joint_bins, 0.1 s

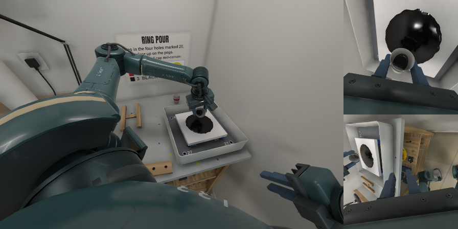R joints 37 28 -37 137 59 -98 86, 350 -41 156, 25 54 -80, -12 -81 -58, 26. L joints 104 60 -111 112 -103 70 113, 487 284 117, 31 4 -95, -81 53 -24, 45. Torso joints 358. Base. Head 47 42. Camera 86 61 492, 51 54 -67, 73 -68 0

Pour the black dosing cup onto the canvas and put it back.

128 128 128 128 128 128 128 59 128 126 126 133 116 131 137 99 128 128 128 128 128 128
